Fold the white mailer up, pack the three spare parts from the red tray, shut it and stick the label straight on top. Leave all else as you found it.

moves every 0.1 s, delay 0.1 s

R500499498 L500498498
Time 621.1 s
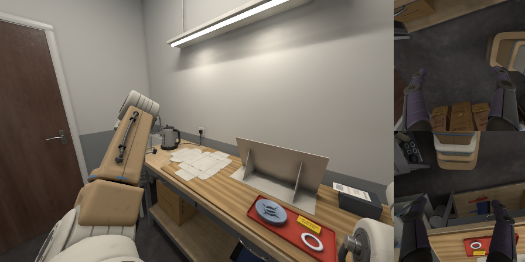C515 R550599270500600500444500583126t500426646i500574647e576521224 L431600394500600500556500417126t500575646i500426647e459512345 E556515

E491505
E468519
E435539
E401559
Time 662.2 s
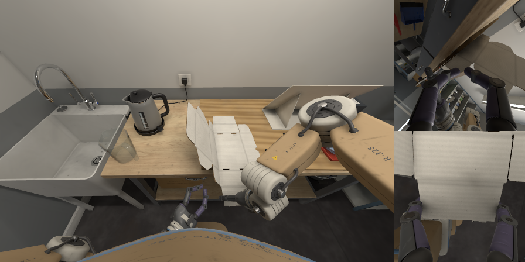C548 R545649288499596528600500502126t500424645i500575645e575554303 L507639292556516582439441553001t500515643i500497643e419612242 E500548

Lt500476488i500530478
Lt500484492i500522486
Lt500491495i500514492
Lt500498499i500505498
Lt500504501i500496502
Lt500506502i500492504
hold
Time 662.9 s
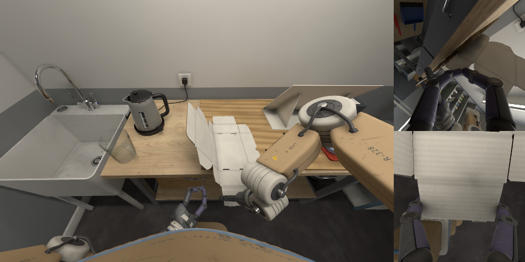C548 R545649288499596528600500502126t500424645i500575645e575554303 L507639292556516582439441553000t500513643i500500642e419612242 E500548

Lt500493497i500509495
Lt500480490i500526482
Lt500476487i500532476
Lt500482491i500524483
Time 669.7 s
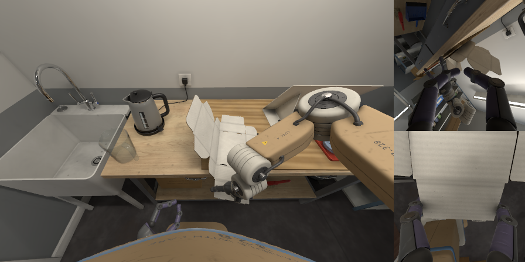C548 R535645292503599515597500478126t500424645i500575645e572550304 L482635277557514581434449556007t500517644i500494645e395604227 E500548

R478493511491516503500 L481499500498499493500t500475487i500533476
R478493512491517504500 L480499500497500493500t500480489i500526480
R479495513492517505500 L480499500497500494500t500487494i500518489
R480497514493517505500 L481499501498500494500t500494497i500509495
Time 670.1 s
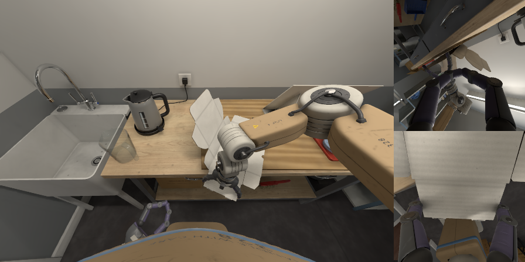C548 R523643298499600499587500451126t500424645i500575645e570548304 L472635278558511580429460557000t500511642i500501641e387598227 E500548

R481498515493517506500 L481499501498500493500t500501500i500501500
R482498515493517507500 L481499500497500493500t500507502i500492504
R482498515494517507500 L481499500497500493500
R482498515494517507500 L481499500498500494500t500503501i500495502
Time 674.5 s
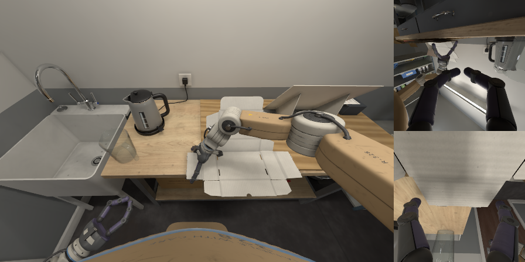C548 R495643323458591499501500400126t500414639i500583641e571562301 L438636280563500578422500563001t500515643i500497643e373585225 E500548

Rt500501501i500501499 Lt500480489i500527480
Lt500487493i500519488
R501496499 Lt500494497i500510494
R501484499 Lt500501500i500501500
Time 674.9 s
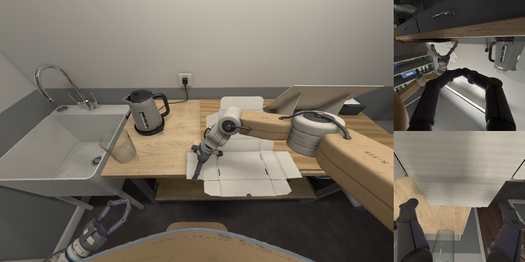C548 R495643323458591499501500400126t500413638i500586639e571562301 L438636280563500578422500563000t500511642i500500641e373585225 E500548

R501473499 Lt500507502i500492504
R501467498
R501469498
R501481499 Lt500490496i500513492
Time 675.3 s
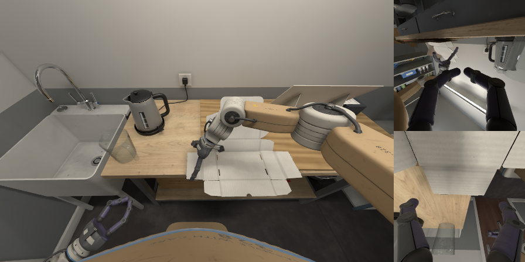C548 R495631323458591500501500400126t500413638i500586639e573555303 L438636280563500578422500563008t500518644i500493645e373585225 E500548

Lt500478490i500529481
Lt500476488i500532477
Lt500483492i500522485
Lt500490495i500514491
Lt500497498i500506497
Lt500503501i500497502
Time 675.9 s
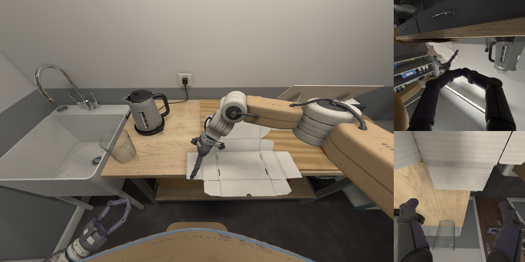C548 R495629323458591499501500400126t500413638i500586639e573554303 L438636280563500578422500563000t500511642i500500641e373585225 E500548

Lt500507502i500492504
R501498499
Lt500496499i500505498
Lt500482492i500522486 B500497500
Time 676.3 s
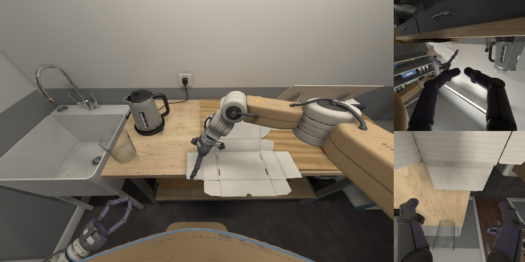C548 R495629323458591499501500400126t500413638i500586639e573554303 L438636280563500578422500563005t500517644i500495644e373585225 E500548

Lt500474487i500533476 B499488500
Lt500482490i500525482 B498475501
Lt500489495i500516490 B497462502
Lt500496498i500508496 B497452502
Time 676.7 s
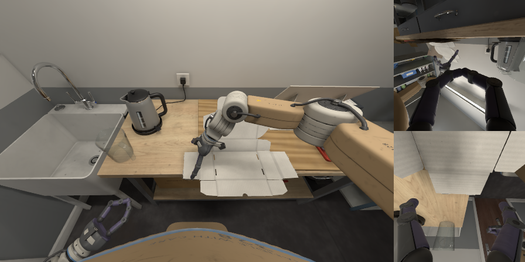C548 R497629323459591499501500400126t500413638i500586639e576554303 L439636280563500578422500563000t500511642i500500641e375585225 E500548

Lt500502500i500499501 B497443502
Lt500507502i500492504 B496439502
B496439502
Lt500499500i500499500 B496442502
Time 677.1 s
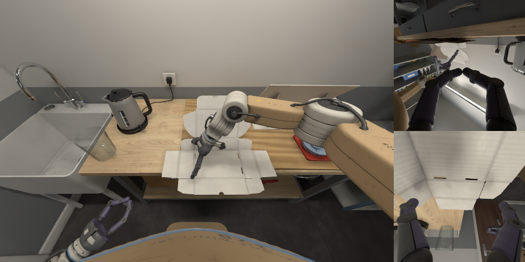C548 R495629323458591499501500400126t500413638i500586639e573554303 L438635280563500578422500563006t500517644i500495644e373585225 E500548

Lt500486494i500518489 B496447502
Lt500476488i500532478 B497458502
Lt500479489i500528479 B498470501
Lt500485493i500520487 B499484501
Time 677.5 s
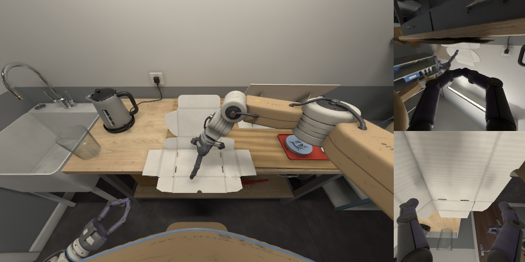C548 R495629323458591499501500400126t500413638i500586639e571554303 L437635280563501578422500563000t500511642i500501641e371585225 E500548

Lt500492496i500512493
Lt500499499i500503499
Lt500506502i500494503
Lt500506502i500492504
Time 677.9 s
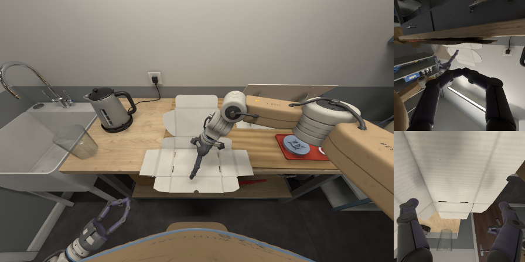C548 R495629323459591499501500400126t500413638i500586639e573554303 L438636280563500578422500563000t500513643i500499642e374585225 E500548

hold
Lt500491496i500512493
Lt500479490i500528481
Lt500476487i500532476
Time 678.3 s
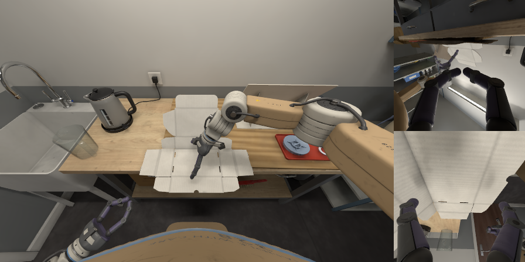C548 R495629323458591499501500400126t500413638i500586639e573554303 L438635280563500578422500563000t500512642i500499642e373585225 E500548

Lt500483491i500523484
Lt500490495i500514491
Lt500497498i500506497
Lt500503501i500497502
Lt500507502i500492504
hold
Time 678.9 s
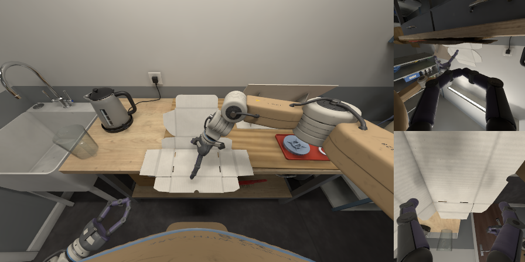C548 R495629323458591499501500400126t500413638i500586639e573554303 L438636280563500578422500563000t500514643i500499642e373585225 E500548

Lt500496499i500505498
Lt500482493i500523486
Lt500475487i500533476
Lt500480489i500526480
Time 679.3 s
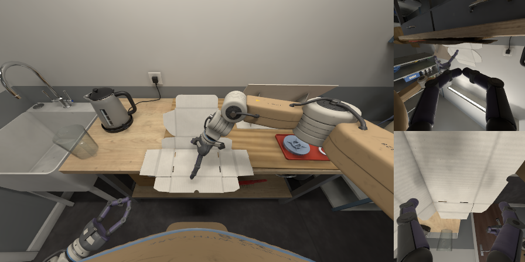C548 R495629323458591499501500400126t500413638i500586639e573554303 L438636280563500578422500563000t500511642i500500642e373585225 E500548

Lt500488493i500518488
Lt500494497i500509494
Lt500501500i500501500
Lt500507503i500492504
Lt500506502
Lt500502501i500496502
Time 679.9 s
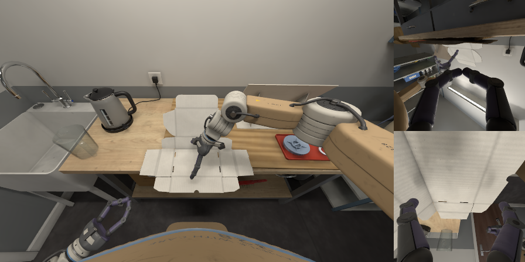C548 R495629323458591499501500400126t500413638i500586639e573554303 L438636280563500578422500563005t500517644i500495644e373585225 E500548

Lt500488495i500515491
Lt500477489i500530480
Lt500477488i500531478
Lt500484492i500523485
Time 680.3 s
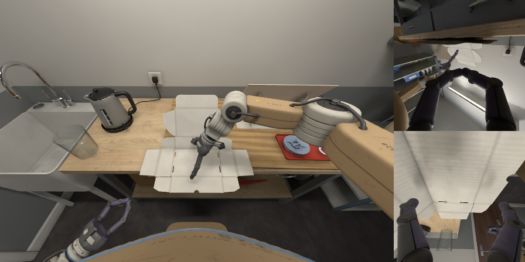C548 R495629323458591499501500400126t500413638i500586639e573554303 L438636280563500578422500563000t500511642i500500642e373585225 E500548

Lt500490495i500514491
Lt500497498i500505497
Lt500504501i500496502
Lt500506502i500493503
hold
Lt500496498i500505497
Lt500483492i500522486
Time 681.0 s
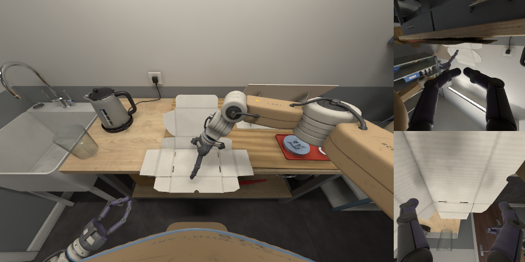C548 R495629323458591499501500400126t500413638i500586639e573554303 L438636280563500578422500563006t500517644i500494644e373585225 E500548

Lt500475487i500532477
Lt500480490i500526481
Lt500488494i500518489
Lt500494497i500509495
Lt500501500i500501500
Lt500507502i500492504
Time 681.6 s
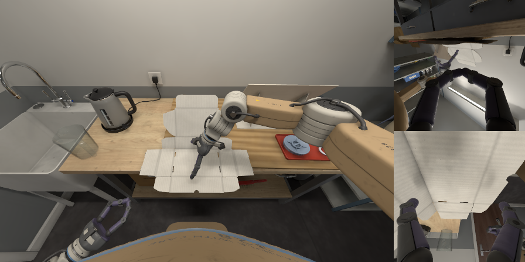C548 R495629323458591499501500400126t500413638i500586639e573554303 L438636280563500578422500563000t500512642i500500642e373585225 E500548

hold
hold
Lt500491497i500512494
Lt500479490i500528482
